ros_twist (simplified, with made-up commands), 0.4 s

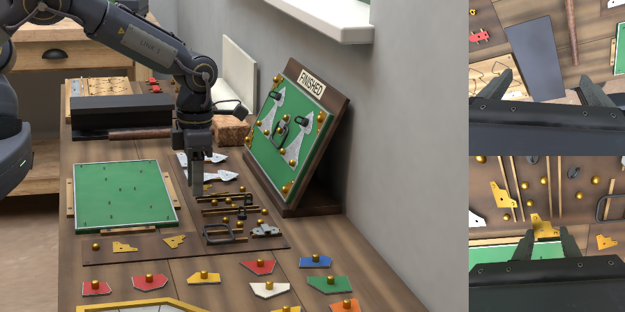R 565 -37 56, 0 -1 -100, 33 -94 0, 41. L 330 451 228, 0 0 -100, 0 -100 0, 110. Base. Camera 808 -1399 590, -12 94 -32, 99 13 1

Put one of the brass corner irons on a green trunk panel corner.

right_twist: {linear: {x: -0.201, y: 0.127, z: 0.006}, angular: {x: 0.00, y: 0.00, z: 0.00}}
right_gripper: {position: 0.033}
left_twist: {linear: {x: 0.000, y: 0.000, z: 0.000}, angular: {x: 0.00, y: 0.00, z: 0.00}}
left_gripper: {position: 0.110}
cmd_vel: {linear: {x: 0.000, y: 0.000}, angular: {z: 0.000}}
